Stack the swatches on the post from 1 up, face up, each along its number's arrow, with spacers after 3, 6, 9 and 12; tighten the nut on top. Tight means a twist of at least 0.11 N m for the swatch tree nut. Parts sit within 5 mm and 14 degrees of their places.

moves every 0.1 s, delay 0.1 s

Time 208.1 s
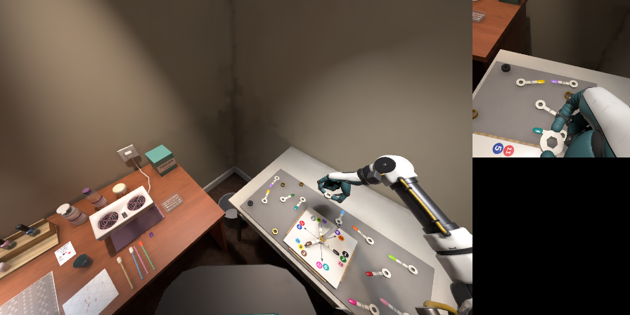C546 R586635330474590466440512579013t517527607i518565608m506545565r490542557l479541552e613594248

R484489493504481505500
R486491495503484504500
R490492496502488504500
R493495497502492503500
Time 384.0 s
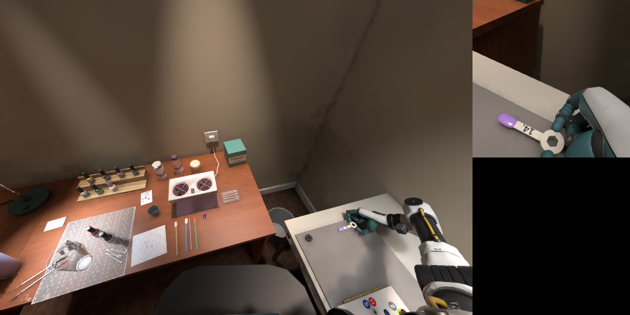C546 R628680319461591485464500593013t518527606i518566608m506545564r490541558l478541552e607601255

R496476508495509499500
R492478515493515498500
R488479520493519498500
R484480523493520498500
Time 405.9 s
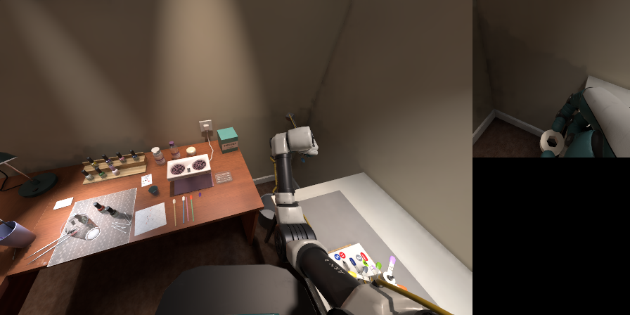C546 R568623381487591540595500532013t517527606i517566608m506545565r490542558l478541552e538618284

B498518458
B497521449
B497524442
B497527435
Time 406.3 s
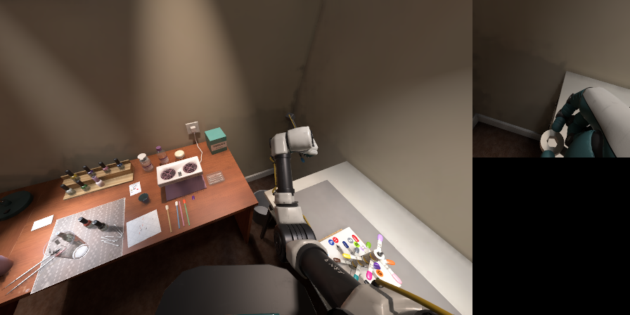C546 R568622381487591540595500532013t517527606i517566608m506545565r490542558l478541552e538618285

B496530429
B496532423
B497533421
B497535416
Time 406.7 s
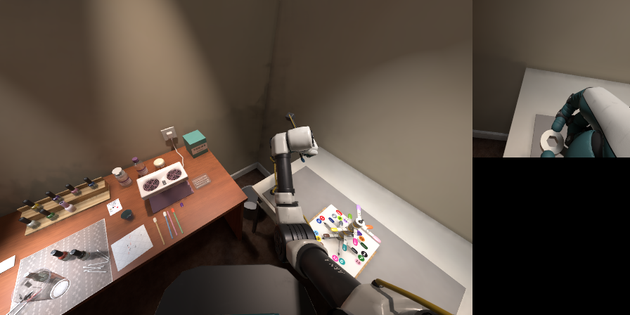C546 R568622381487591540595500532013t517527606i517566608m506545565r490542558l478541552e538618286

B496535416
B496535415
B497535416
B497534419
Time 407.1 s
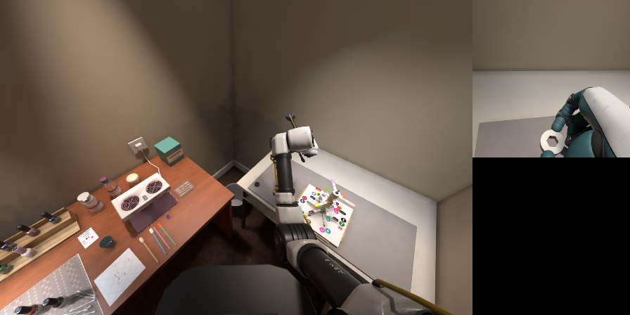C546 R568622381487591540595500532013t517527606i517566608m506545565r490542558l478541552e539618286

B496533422
B496531426
B497528432
B497525439
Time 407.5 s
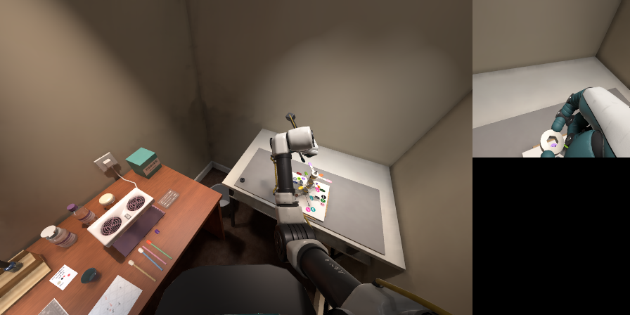C546 R568622381487591540595500532013t517527606i517566608m506545565r490542558l478541552e539618285

B497522447
B497519454
B498515463
B498512472
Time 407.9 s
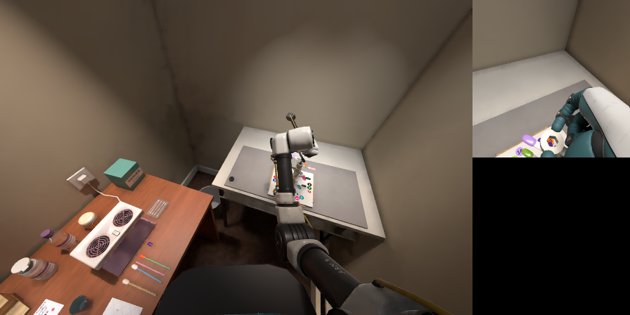C546 R568622381487591540595500532013t517527606i517566608m506545565r490542558l478541552e540618285

B499508482
hold
hold
hold
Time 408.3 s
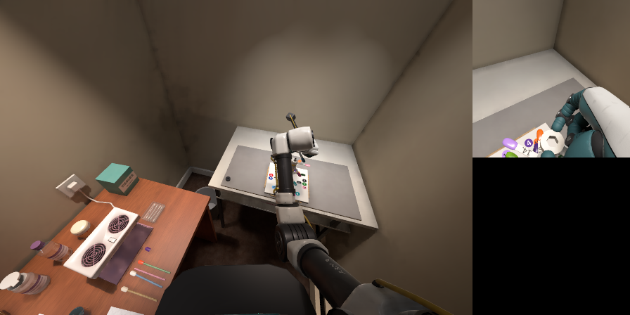C546 R569622381487591540595500532013t517527606i517566608m506545565r490542558l478541552e540618284

hold
hold
hold
hold
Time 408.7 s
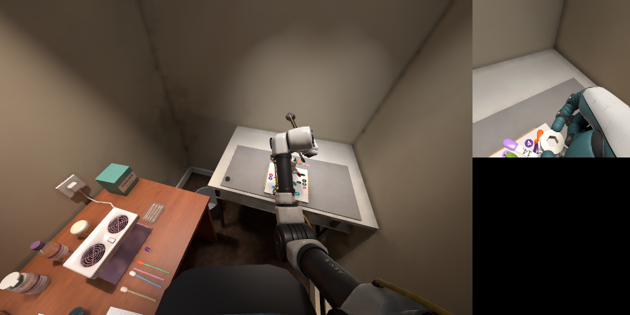C546 R568622381487591540595500532013t517527606i517566608m506545565r490542558l478541552e539618284

hold
hold
R499498499500504500500
R499498499500509500500
R498498498500514500500
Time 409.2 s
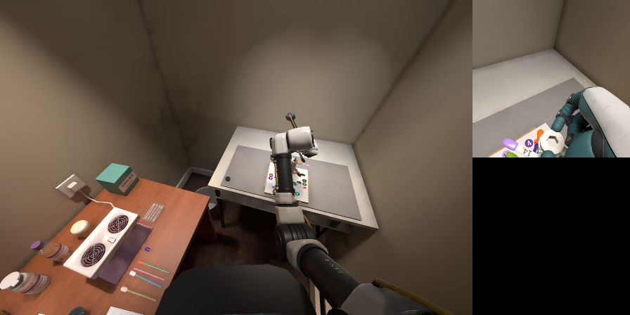C546 R568622381487591540595500531013t517527606i517566608m506545565r490542558l478541552e538618284

R498498498499517500500
R498498498499519500500
R499497499500520500500
R499499498500520500500
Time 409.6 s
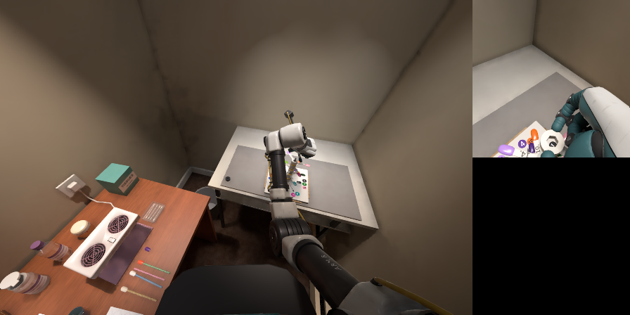C546 R568622380495591541599500511013t517527606i517566608m506545565r490542558l478541552e535615287

R498499498500521500500
R498500497500521500500
R498501498500521500500
R498505498500520500500
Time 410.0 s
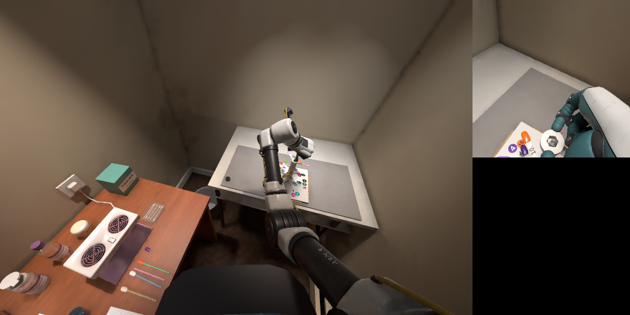C546 R568623380506591541599500484013t517527606i517566608m506545565r490542558l478541552e532611291

R498508499500520500500
R499511499500518499500
R500513499500516499500
R501513499500513500500
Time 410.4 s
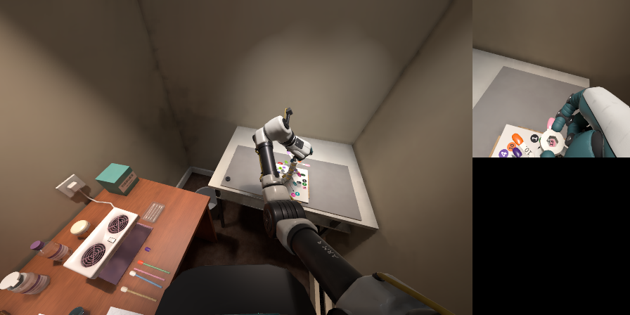C546 R569626380517591538591500459013t517527606i517566608m506545565r490542558l478541552e531606296

R501509500500510500500
R500505500t499502498
hold
hold
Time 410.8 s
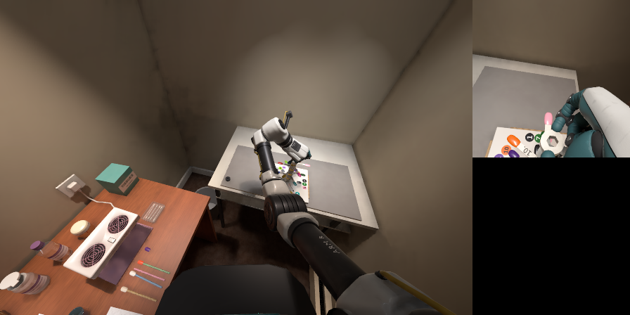C546 R569630380523591535585500447013t517527606i517566608m506545565r490542558l478541552e531603298

hold
hold
hold
R499498498
hold
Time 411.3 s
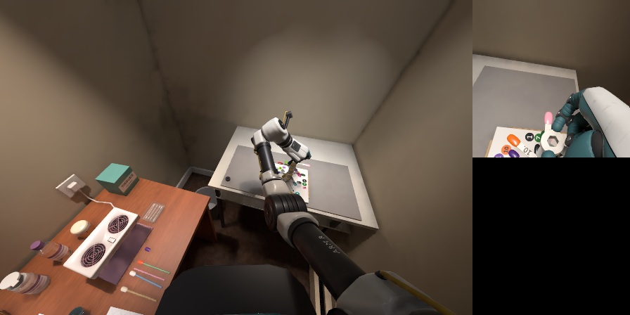C546 R569631380523591535584500447013t517527606i517566608m506545565r490542558l478541552e531603298

hold
hold
R499504499501502501500
R499510500502503501500
R499514500502503501500
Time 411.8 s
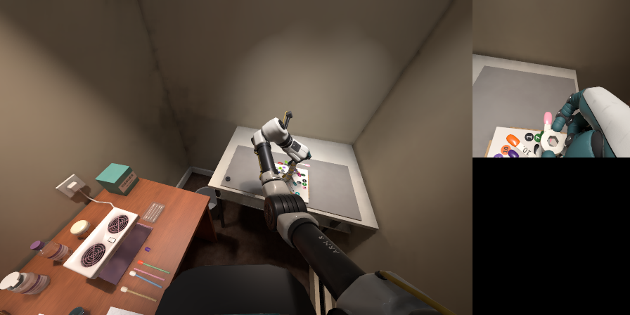C546 R569631380522591535584500446013t517527606i517566608m506545565r490542558l478541552e531603298

R499513500501502501500
R499510499
R499507499t500501499i501496499
R499504499i500499500
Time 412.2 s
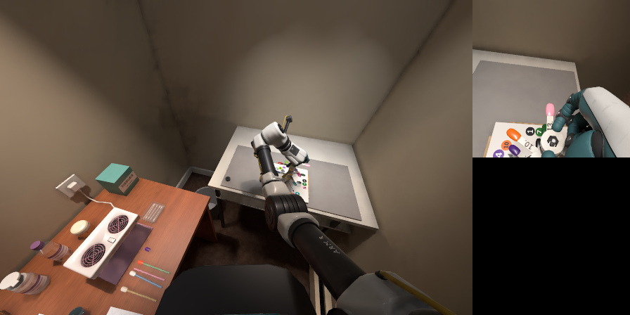C546 R569637380522591536582502443013t517527606i517566608m506545565r490542558l478541552e532603298

Rt500499500i500501500
R499499499t499496500i499503500
Rt499494501i499505499
Rt499495500
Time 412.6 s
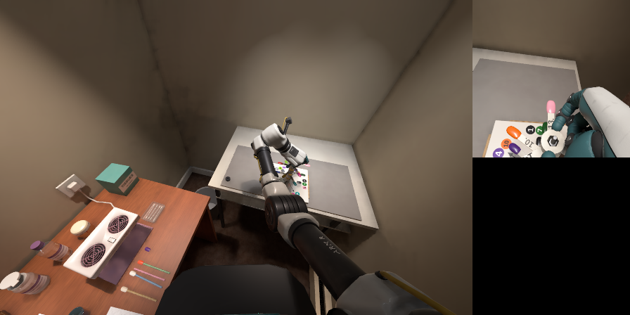C546 R569638380522591536582502443015t517526606i517567608m506545565r490542558l478541552e532603298

Rt500498500m500499504r500499503l500500502
Ri500501500m500499507r500499504l500500503
R498494497m500499507l500499503
R496487494t501500500m500500505l500500503
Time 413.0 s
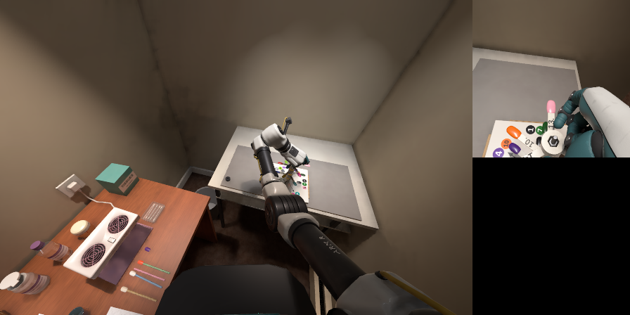C546 R569638380522591536582502443021t516522606i517572607m506544568r490541560l478541554e532603298

R491479488499500499500m500500503r500500502l501498503
R486473481499500498500l501499503
R484474481497495499500r500500502l501499503
R486481489495489500500r500500502
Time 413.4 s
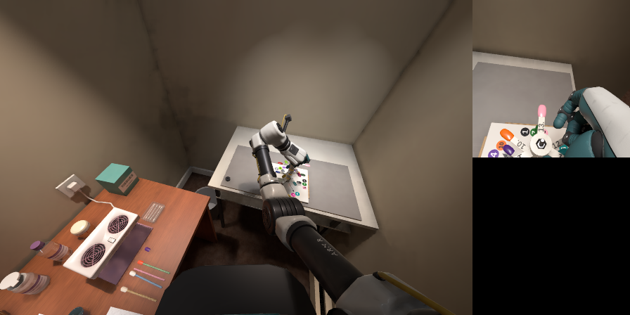C546 R567632376523591535583501444021t517522606i517572607m506544574r490541563l478539558e529605296

R488488500493483502500r500500502
R490493506493480502500
R490495509494479502500r500499501
R489497510494479502500
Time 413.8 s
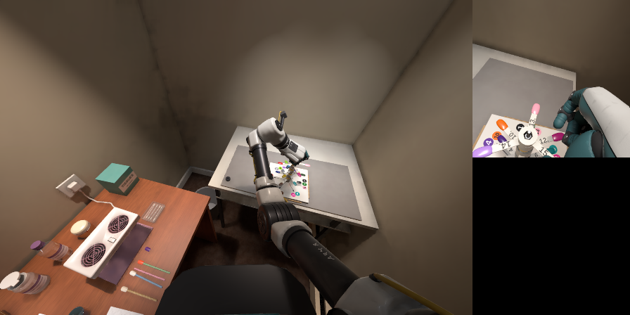C546 R562627375515593532592499460021t517522606i517572607m506544574r490541565l479539560e527607294

R488498512494480502500
R488499513494480502500
R488501513495480502500
R488503513496479502500
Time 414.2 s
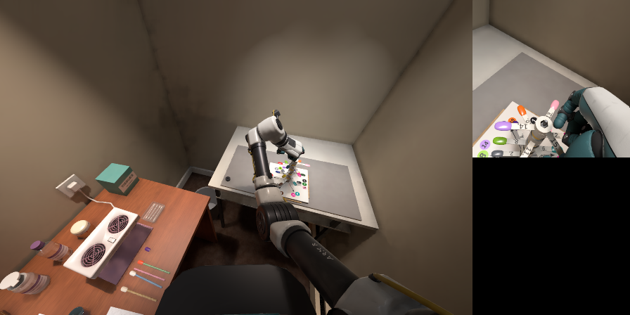C546 R558627379505596527599499486021t517522606i517572607m506544574r490540566l479539560e526607294

R488505513496479502500
R487507512496479501500
R487509512497479501500
R486511512497479501500
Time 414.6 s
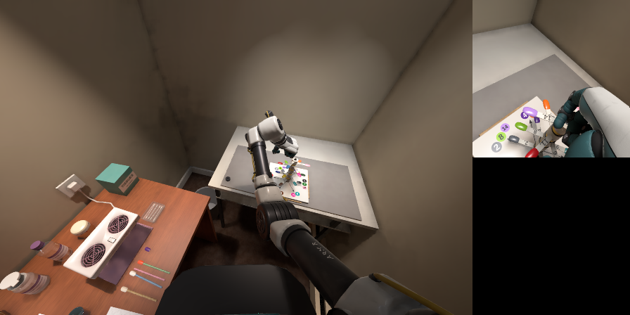C546 R553629384496598521599501514021t517522606i517572607m506544574r490540566l479539560e526606294

R486511511497479501500
R485511510498479501500
R485512509498479501500
R484514508498479500500
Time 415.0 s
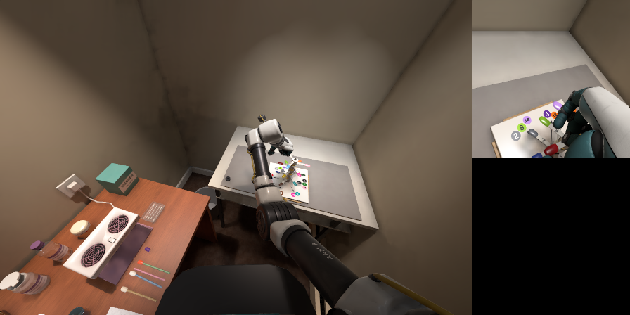C546 R548634389490598514591504540021t517522606i517572607m506544574r490540566l479539560e526607294

R485513508498479500500
R484514507499478500500
R484514506499478500500
R484515505499479499500
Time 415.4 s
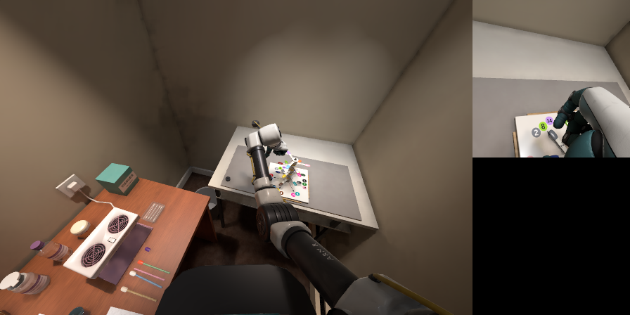C546 R542640392486599508576506564021t517522606i517572607m506544574r490540566l479539560e526608293

R484515504500479499500
R484516502500479499500
R484516501500479499500
R485515500500479499500
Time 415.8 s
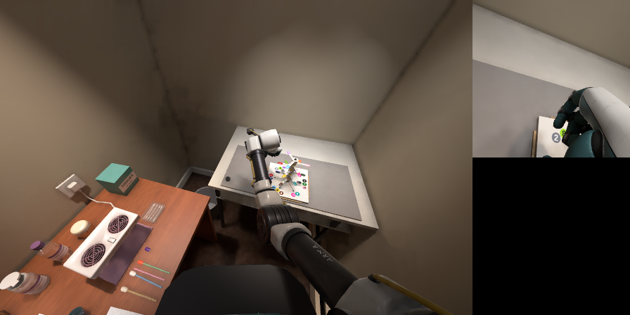C546 R536647394486599503555506583021t517522606i517572607m506544574r490540566l479539560e527609292

R485514500500479499500
R485515498500479499500
R485515497501479499500
R485516496501479499500
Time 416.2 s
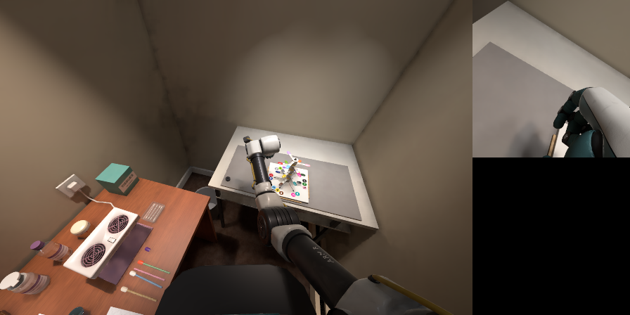C546 R530653394487599498530505595021t517522606i517572607m506544574r490540566l479539560e527610291

R485515495501479498500
R485515494501478498500
R485515493502479498500
R485515492502479498500
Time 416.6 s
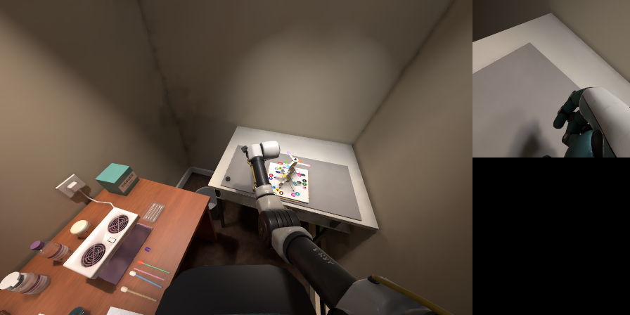C546 R525660392490599496502504600021t517522606i517572607m506544574r490540566l479539560e528611290

R485515491502479498500
R485514491502478498500
R486514490502479498500
R486514489502479498500
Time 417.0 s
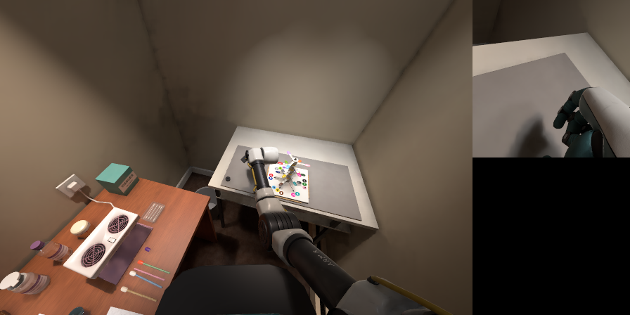C546 R520666389494600496474502597021t517522606i517572607m506544574r490540566l479539560e528612289

R486514488502479498500
R486513489502480498500
R488511490502482498500
R489509491502484499500
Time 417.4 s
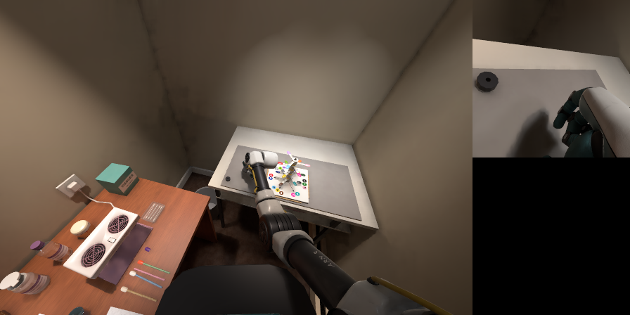C546 R515672386498600498449501586021t517522606i517572607m506544574r490540566l479539560e528613288

R492506493502488499500
R494504494501492499500
R497502496501495500500
R498500498500498500500
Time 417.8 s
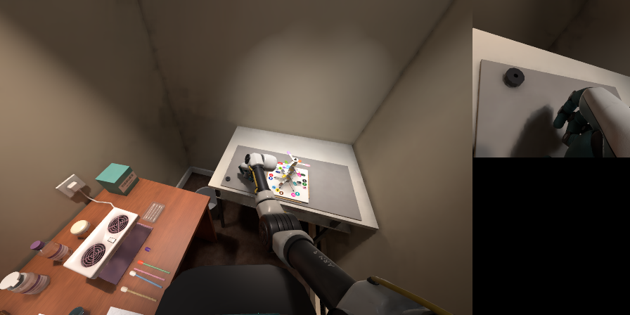C546 R512675383500600500435500576021t517522606i517572607m506544574r490540566l479539560e528613288

hold
hold
hold
B500500501
B500500511
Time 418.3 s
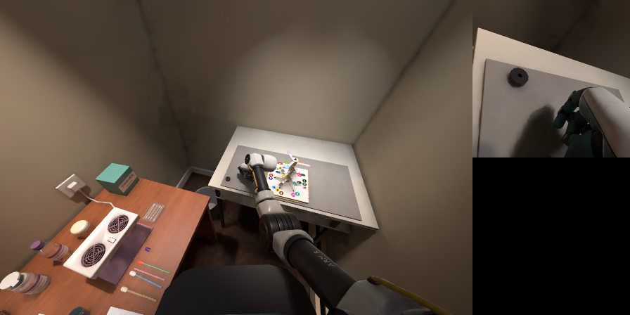C546 R512676383500600500434500575021t517522606i517572607m506544574r490540566l479539560e528612289

B500500528
B499500544
B499500550
B499500545
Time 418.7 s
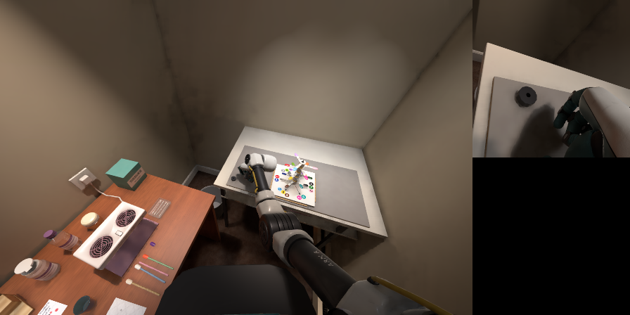C546 R512676383500600500434500575021t517522606i517572607m506544574r490540566l479539560e528612289

B500500531
hold
hold
hold
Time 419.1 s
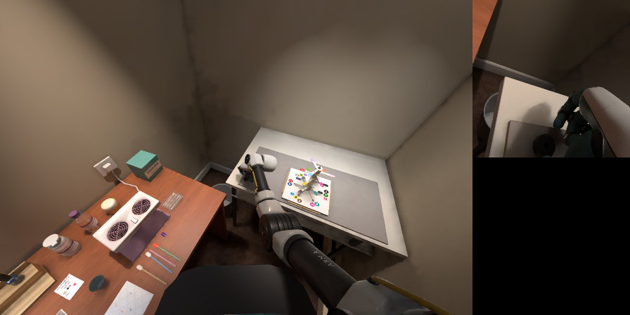C546 R512676383500600500434500575021t517522606i517572607m506544574r490540566l479539560e528612289

hold
hold
hold
R499503499
R500508499
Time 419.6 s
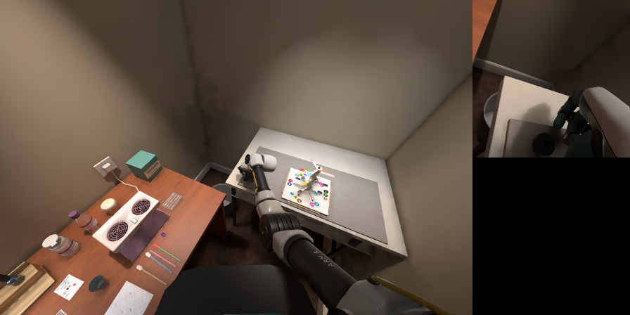C546 R512676383500600500434500575021t517522606i517572607m506544574r490540566l479539560e528612289

R500512499
R500512500t500505500i500495500
R499508499
R499503499
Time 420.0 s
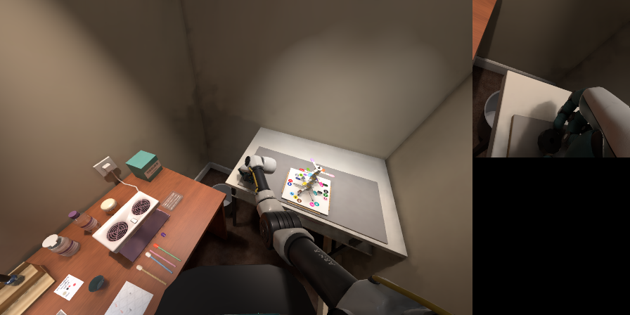C546 R512680383500600500434500575020t517522606i517571607m506544574r490540566l479539560e529611290

R499500499i501495500
R499499499t501501500
Rt501502500i500500501
Rt500500499i500499499
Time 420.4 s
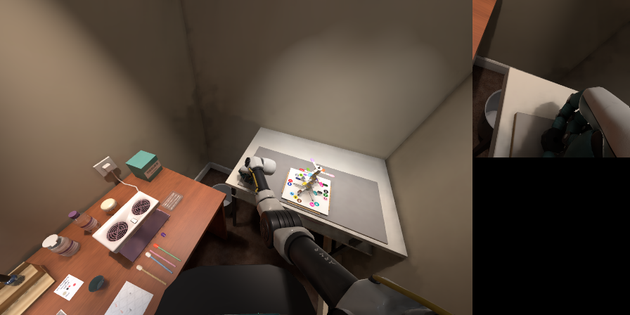C546 R512682383500600500434500575013t517526606i518566608m506544574r490540566l479539560e529611290

Rt500502499i500497499m500500498r500501498l500500498
Rt500504498i501494497m500500497r500500497l501500497
Rm500500497
R499496499t500506499i501493498m500500497r500500497l501501497
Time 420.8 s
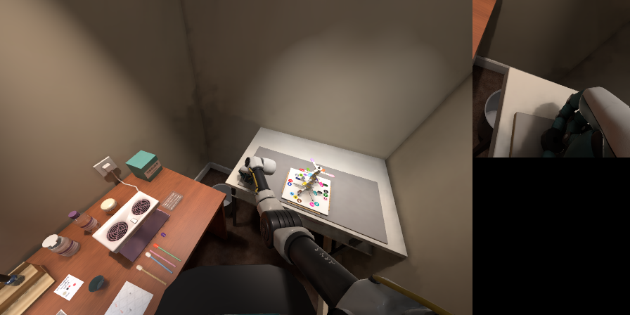C546 R512682383500600500434500575012t517527606i518564607m507544572r490540564l479539558e529611290

R499493499m500500497r500500497
R499487499m500500497l500500498
R499481499t500505498m500500497r500500497l500500498
R504474500500498500500
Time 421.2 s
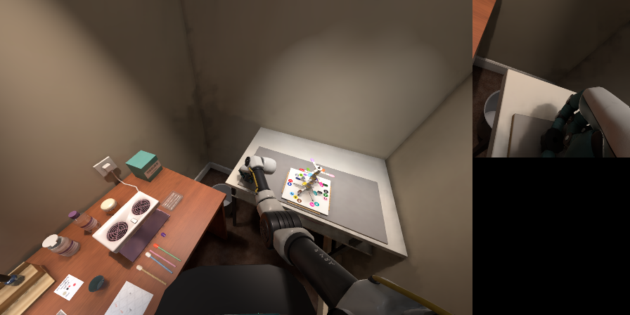C546 R512680383500600500434500575011t517528607i518564608m507544568r490540561l479540555e529612290

R513468501499493499500m500500497r500501497l500501498
R527463503499489498500
R537461505499486498500i501493497m500500497r500501498l500501498
R545463504499486499500
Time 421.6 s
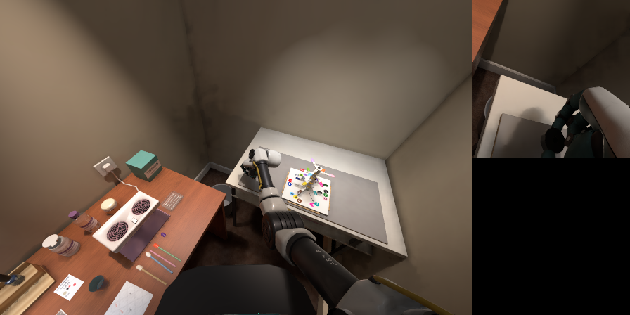C546 R517669384501600500428501570011t517528607i518564608m507544565r490541558l478541553e532612290

R549464503499487499500
R551466501499487499500m500501499r500501499l500501499
R551468500499488498500
R552468499499488499500
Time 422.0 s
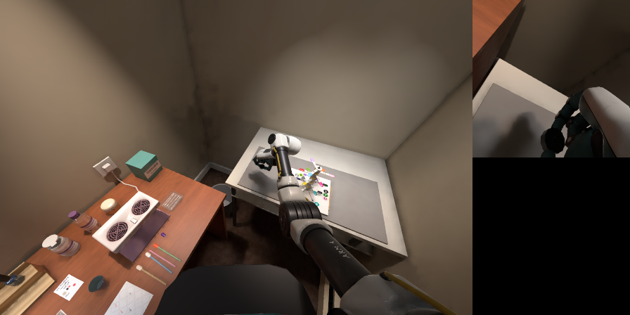C546 R534656385503600499417503556011t517528606i518564608m507544563r490541557l478541551e543607296

R551469497499488499500r499502499
R552468495499488499500
R551468492499488500500
R551469489499489500500
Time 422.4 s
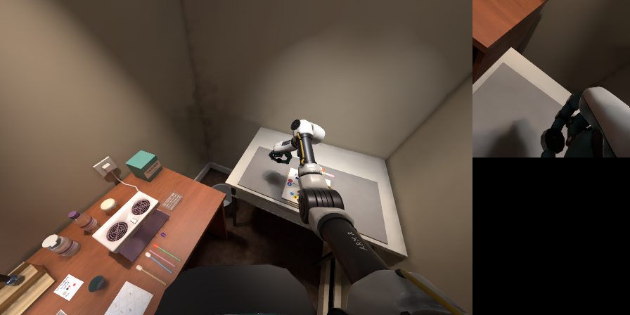C546 R555645385505600499409505542011t517528607i518564608m507545562r490543555l478542551e556599301

R551469486499489501500
R550470482499489501500
R548472477500488501500
R544480473500488502500
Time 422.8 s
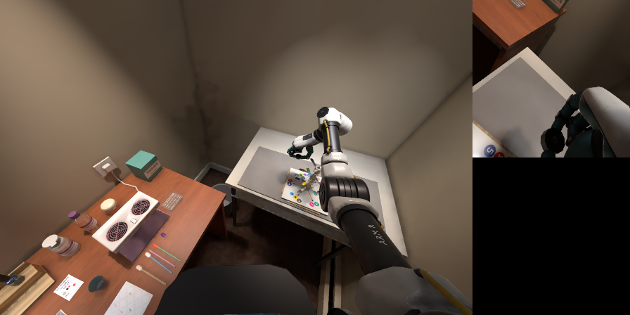C546 R574633380504600499404504528011t517528607i518564608m507545562r490543555l478542551e569589304

R539489470500488502500
R528500471500490503500
R517508476500493502500
R508509484500495502500
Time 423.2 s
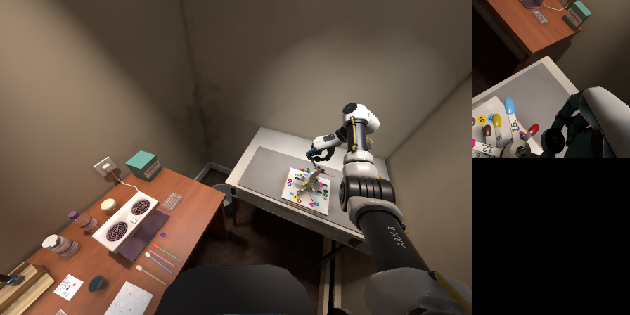C546 R589629371501600500401501513011t517528607i518564608m507545562r490543555l478542551e579587300

hold
R499500497500499500500
hold
hold
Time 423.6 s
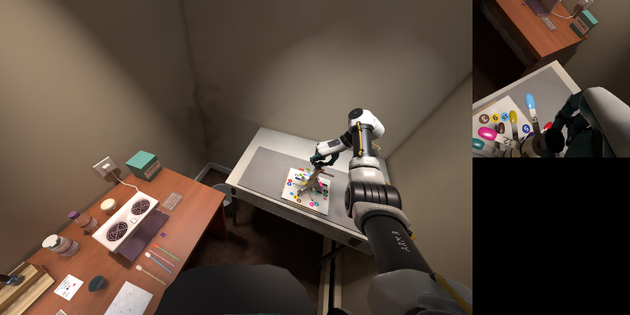C546 R592632367500600500400500509011t517528607i518564608m507545562r490543555l478542551e581589298

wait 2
R498501498
R497504498
R497505497
R498504498
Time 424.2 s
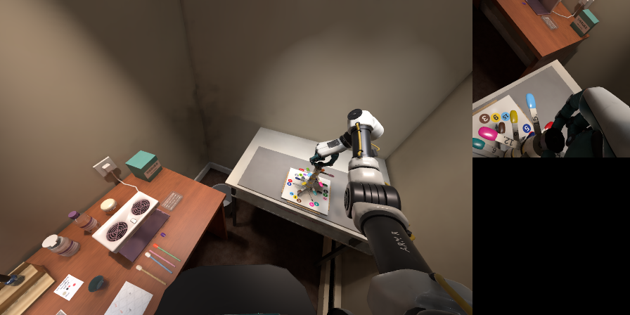C546 R592633367500600500400500509011t517528607i518564608m507545562r490543555l478542551e581589298

R499503498
R499503499
hold
hold
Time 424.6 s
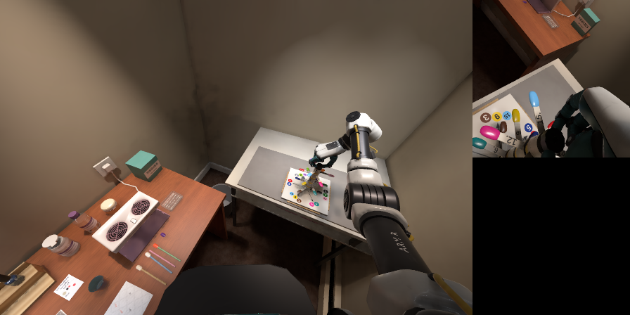C546 R591635367500600500400500509011t517528607i518564608m507545562r490543555l478542551e580590298

hold
R499500498500515500500
R500500498500530500500
R500499498500542500500
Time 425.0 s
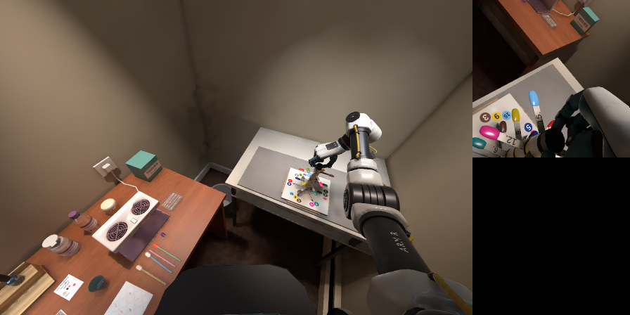C546 R592635367500600500401500514011t517528606i518564608m507545562r490543555l478542551e581591296

R500499498500549500500
R500499498500555500500
R500499497501557500500
R499499498501558500500
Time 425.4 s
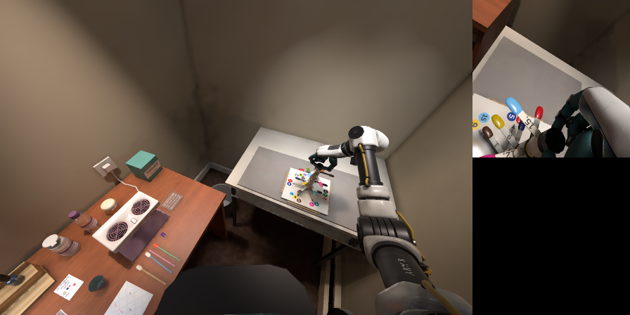C546 R592635367500600499426501568011t517529606i518564608m507545562r490543555l478542551e588605279

R499499498501560500500
R499499498500561500500
R499499498500561500500
R499499498500561499500
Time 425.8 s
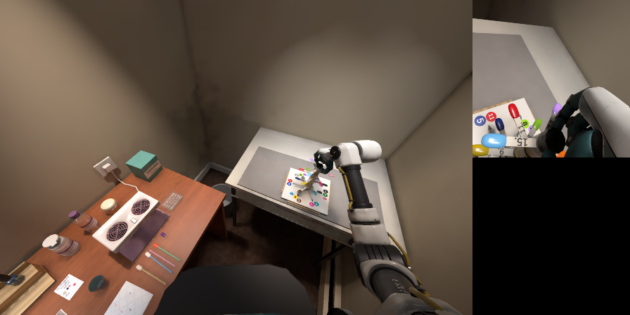C546 R592635367500600499494500600011t517529606i518564608m507545562r490543555l478542551e583615269

R499499498500561499500
R498499497500561499500
R498499498499560499500
R498499498499561499500
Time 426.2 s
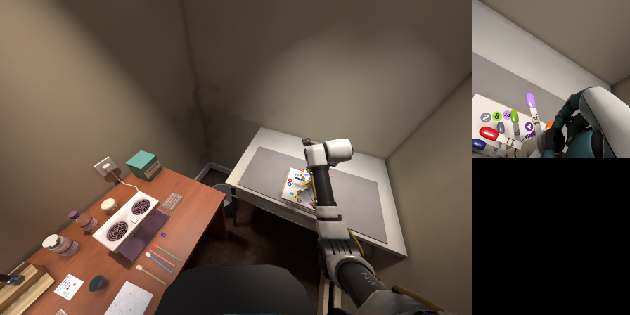C546 R593635366499600500567501575011t517529606i518564608m507545562r490543555l478542551e564621276

R498499498499561499500
R498499498499559499500
R498498498499552499500
R498498498499542499500
